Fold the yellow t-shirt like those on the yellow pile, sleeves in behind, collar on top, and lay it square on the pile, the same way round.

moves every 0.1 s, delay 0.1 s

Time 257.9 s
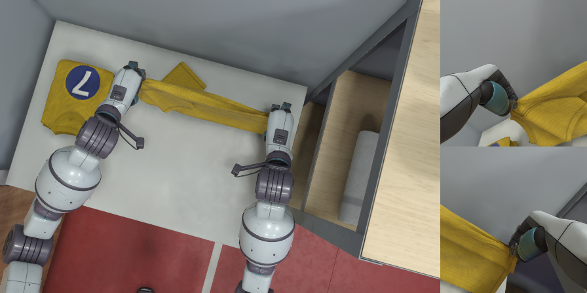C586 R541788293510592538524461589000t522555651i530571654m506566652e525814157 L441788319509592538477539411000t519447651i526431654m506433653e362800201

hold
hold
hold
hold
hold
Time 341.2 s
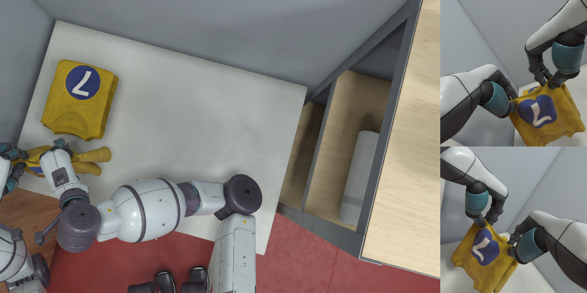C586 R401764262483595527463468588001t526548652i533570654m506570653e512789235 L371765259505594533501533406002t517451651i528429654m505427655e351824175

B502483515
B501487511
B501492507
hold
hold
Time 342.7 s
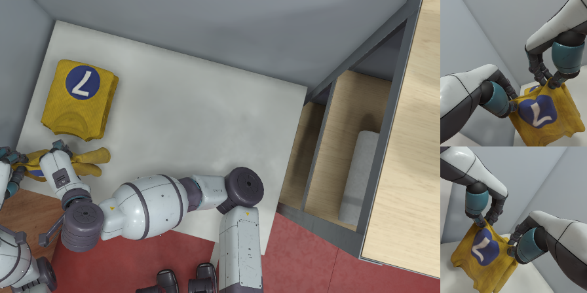C586 R401764261482595526460468586001t526548652i533570654m506570653e513789240 L371765257504594533506533406002t517451651i528429654m505427655e356824171

hold
hold
hold
hold
hold
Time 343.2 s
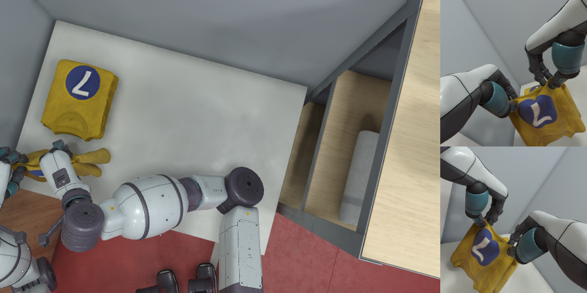C586 R401764261482595526460468586001t526548652i533570654m506570653e513789240 L371765257504594533506533406002t517451651i528429654m505427655e356824171

hold
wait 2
R498501501500502500500e500496502 L498501504500502500500e493498497
R497503502500504500500e499492505 L496502508500504501500e486496494
R496503502500505500500e499490506 L495504509500505501500e483495493
R496503503499505500500e498490506 L495504509500505500500e484495492
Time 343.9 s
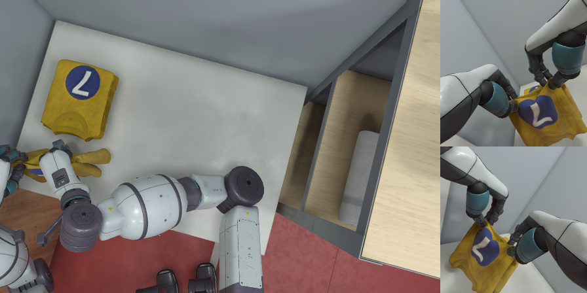C586 R400765262483595527462468587001t526548652i533570654m506570653e513787241 L370765259504594533503533406002t517451651i528429654m505427655e353823170

R496503503499505501500e496494503 L496503509500505500500
R497503502500505501500e494497501 L496503509500505501500
R497504502500505500500e494496503 L496503510501505501500
R496503502500505500500e496492505 L496503510501505500500
R496503502500505500500e497490505 L495503509501505500500
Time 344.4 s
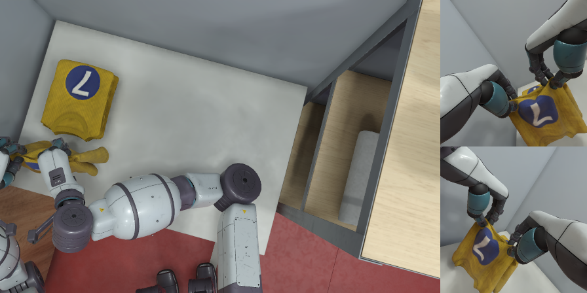C586 R398767263484595528471469590001t526548652i533570654m506570653e511784243 L368767264506594532493533406002t517451652i528429654m505427655e348821168

R496503502500505500500e497489505 L495503509500505501500
R497503503499505501500e497489505 L496503509500505501500
R497503503499505501500e497489505 L496503509501505501500
R497503503500505500500e496490505 L496503509501505500500
R496503502500504500500e496490505 L496503509500504500500
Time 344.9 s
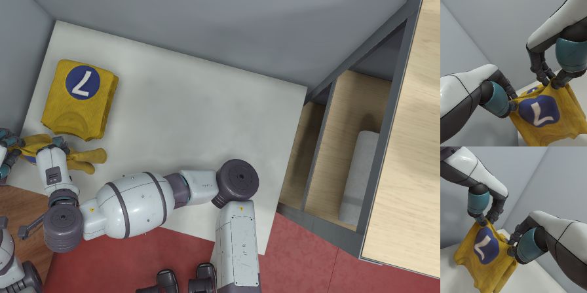C586 R396768264486595528480469593001t525548652i533570654m506570653e509779246 L365768269508594532483533407003t518451652i528429654m505427655e347820169

R498502501500503500500e498494503 L497502506500503500500
Re499497501
hold
hold
hold
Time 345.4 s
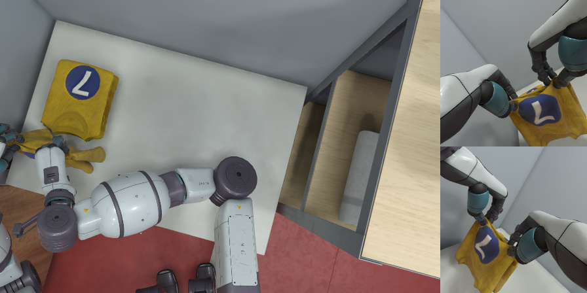C586 R395769265487595529484469594001t525548652i533570654m506570653e508776247 L364769271509594532479533408003t518451652i528429654m505427655e346819169

hold
hold
hold
hold
hold
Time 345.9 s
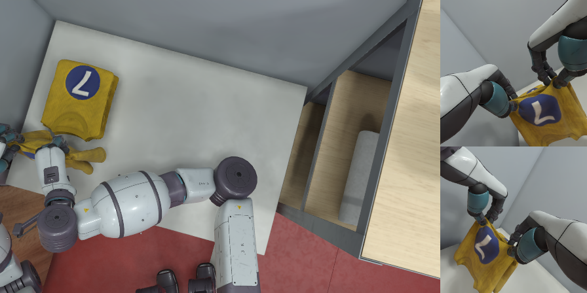C586 R395769265487595529484469594001t525548652i533570654m506570653e508776247 L364769271509594532479533408003t518451652i528429654m505427655e346819169

hold
hold
hold
hold
hold
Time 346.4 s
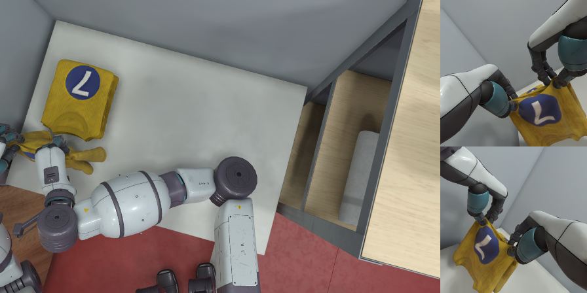C586 R395769265487595529484469594001t525548652i533570654m506570653e508776247 L364769271509594532479533408003t518451652i528429654m505427655e346819169

hold
hold
hold
hold
hold
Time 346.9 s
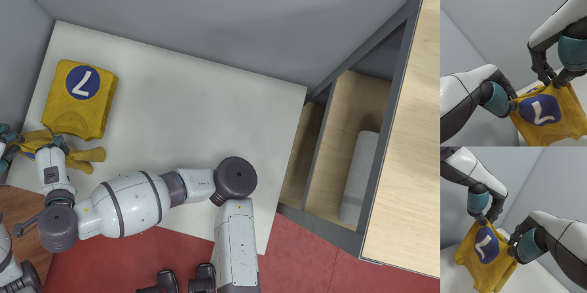C586 R395769265487595529484469594001t525548652i533570654m506570653e508776247 L364769271509594532479533408003t518451652i528429654m505427655e346819169

hold
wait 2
L500499500e510503506
L500499500500500501500e522506512
R500500500 Le529508516
L501499500e530507516
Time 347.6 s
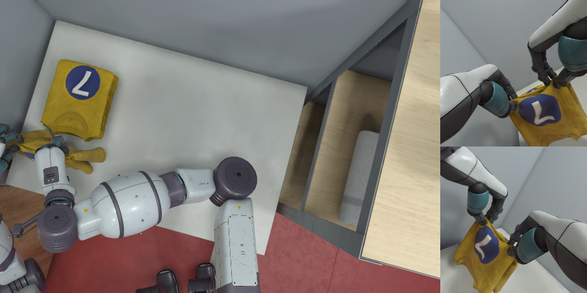C586 R395769265487595529484469594001t525548652i533570654m506570653e508776247 L364769271509594532479533408003t518451652i528429654m505427655e351821172

Le528505515
hold
L501500500
L500500500
hold
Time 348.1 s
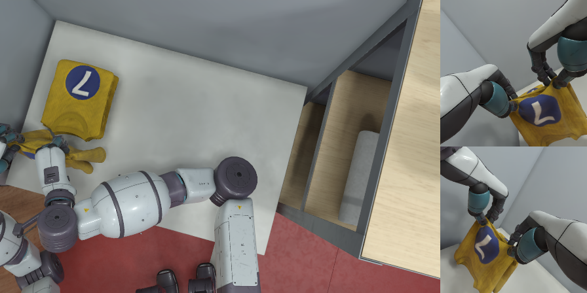C586 R395769265487595529484469594001t525548652i533570654m506570653e508776247 L364769271508594532479533408003t518451652i528429654m505427655e361823177

hold
hold
hold
hold
R498504502499501501500e500498501 L498504502499501500500
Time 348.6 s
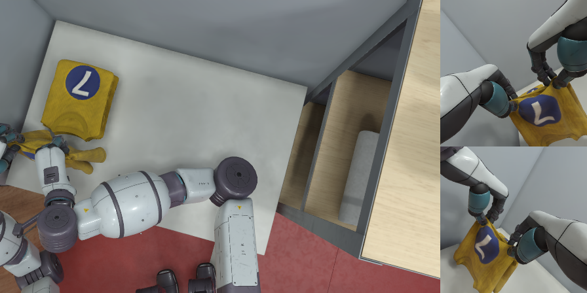C586 R395769265487595529484469594001t525548652i533570654m506570653e508776247 L364769271508594532479533408003t518451652i528429654m505427655e361823177

R496508503497502501500e500496502 L496508505498502500500
R495509505497502501500e500494503 L495510507497502500500
R495508506498501501500e501493503 L495509508498502500500
R496508507498501501500e503492503 L497507508498501501500
R498505508498501501500e504491503 L499505509498501501500
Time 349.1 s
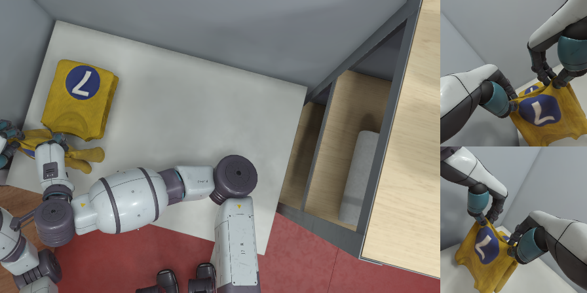C586 R393773267487596526487472595001t525548652i533570654m506570653e508774248 L362774274509596528476529407003t518451652i528429654m505427655e360823177

R500503510498501500500e506489504 L500503510
R501503511498500500500e507490504 L501503512499500500500
R501502514498500501500e508493503 L502501514499499500500
R502501516 L503501516498500501500
R503500518499500501500 L503500518
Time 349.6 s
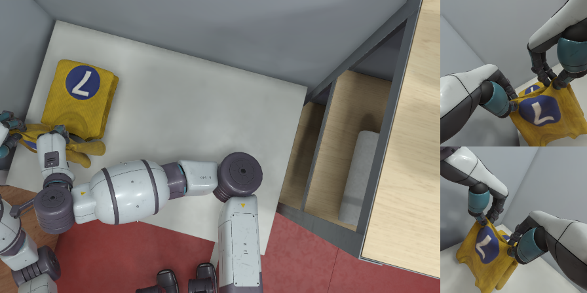C586 R393775273486596523488476596001t525548652i533570654m506570653e511769250 L362775281509596525476527407003t518451652i528429654m505428655e360821180

R504501520 L503500519499500501500
R504502520499499500500 L504501520e506494513
R504502520498499500500 L505501520499500500500
R504501520498500501500 L505501520
R504501520 L504501519499499501500
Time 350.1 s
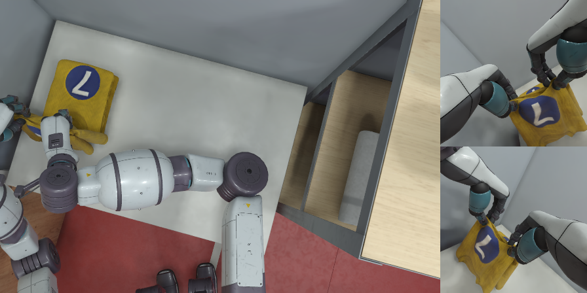C586 R395776284486597520488478597001t525548652i533570654m506570653e514768250 L364776291508597522475524406003t518451652i528429654m505428654e361817187

R504503518499500501500e507497500 L504503518
R504504517 L504504517499500500500
R504505517499500501500t501531486 L504505517499500500500
R504507517498500501500 L504505517499500501500
R504507517m500490496 L504506517498500501500
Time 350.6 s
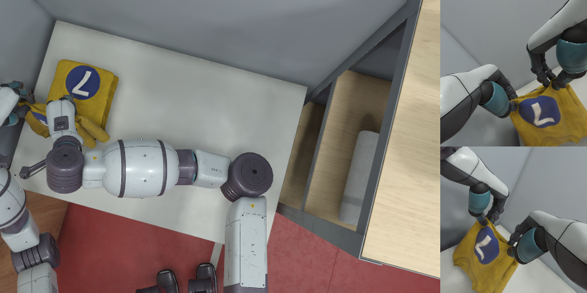C586 R397778293485597518488480597001t525548652i533570654m506570653e517768250 L366778301507598520475521405003t518451652i528429654m505428654e363813192

R504507517499500500500 L505508517
R504508517498500500500 L505508517499500501500
R504508516498500501500 L504508516499500501500
R503505510 L502505510
hold
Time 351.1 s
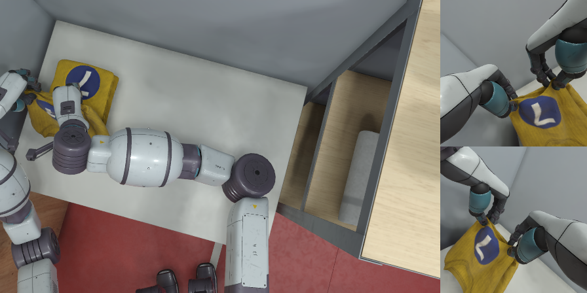C586 R399782302484598514489484598001t525548652i533570654m505569654e519769249 L368782309506598517475518405003t518451652i528429654m505428654e364810197

hold
hold
hold
hold
hold
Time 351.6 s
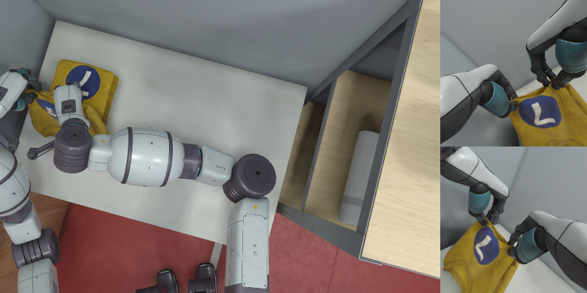C586 R399782302484598515489483598001t525548652i533570654m505569654e519770249 L368782310506598517475518405003t518451652i528429654m505428654e364810197

hold
hold
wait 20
R501505506499500500500e502498501 L501504506499499500500
R502510513 L503509513498499500500
R503512516498500500500 L504511516498500500500
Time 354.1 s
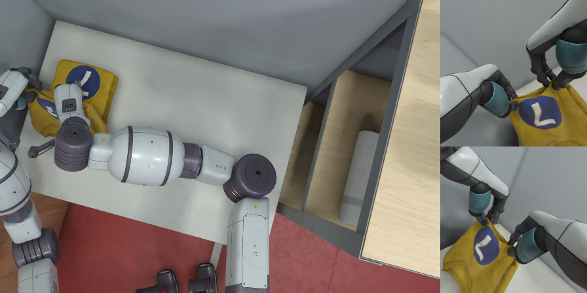C586 R399783304484598514489484598001t525548652i533570654m505569654e520769249 L369783311506599516475517405003t518451652i528429654m505428654e364810197

R504511516 L503511516498500501500
R504511514498500501500 L503511514498500501500
R503511513 L504511513
R503511513498500501500 L504511513499500500500
R503512513 L503511513498500500500
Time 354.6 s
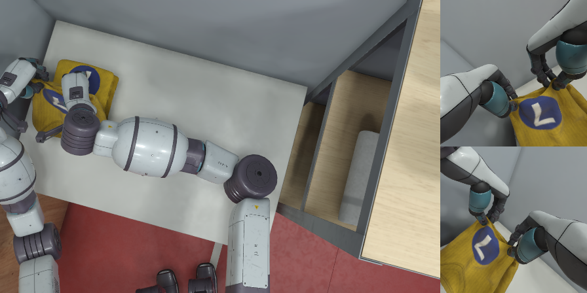C586 R401790312484598511489487599001t525548652i533570654m505569654e520771248 L370790319505599513475514404003t518451652i528429654m505428654e366807201

R503512514498500500500 L503512514498500501500e498494504
R503512513498500500500 L503513513e490493502
R503512513498500501500 L502513512498499501500e492494502
R503514512 L503512512
R503513513498500501500t501532486e501501499 L504512513498500500500
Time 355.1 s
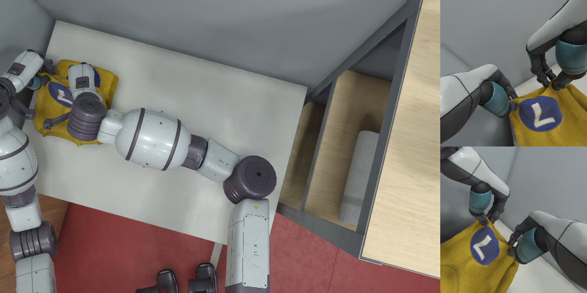C586 R402796318483598507489491599001t525548652i533570654m505569653e520773248 L372796326504600508475509404003t518451652i528429654m505428654e365804203

R504513512 L504513512
R503513512498500501500i496478491 L503513512498500501500
R503515511498500501500 L503515511498500501500
R502513512498500501500m501490495 L503513512498500501500
R503513512498500500500i502477490 L503513511498500501500
